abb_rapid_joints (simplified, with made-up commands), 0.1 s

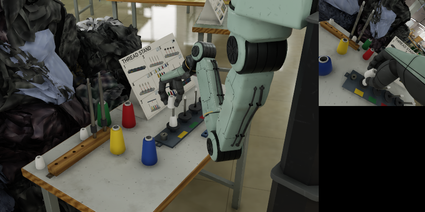R joints 36 14 120 25 -104 -30, 531 -201 947, 0 1 -100, 99 13 0, 23, tips 19 33 149, 31 75 150, 8 77 149, -13 51 68. Torso joints 638. Camera -336 761 1695, 60 -62 -51, -72 -69 -1
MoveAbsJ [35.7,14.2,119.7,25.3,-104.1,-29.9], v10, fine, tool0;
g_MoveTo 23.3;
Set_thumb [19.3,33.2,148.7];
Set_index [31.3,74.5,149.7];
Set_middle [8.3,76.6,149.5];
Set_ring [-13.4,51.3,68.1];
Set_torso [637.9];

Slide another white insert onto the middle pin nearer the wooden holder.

MoveAbsJ [38.6,17.6,114.4,22.6,-100.7,-28.4], v400, fine, tool0;
g_MoveTo 8.5;
Set_thumb [19.8,43.2,146.6];
Set_index [29.6,69.7,147.9];
Set_middle [8.1,71.5,147.7];
Set_ring [-13.4,51.4,68.2];
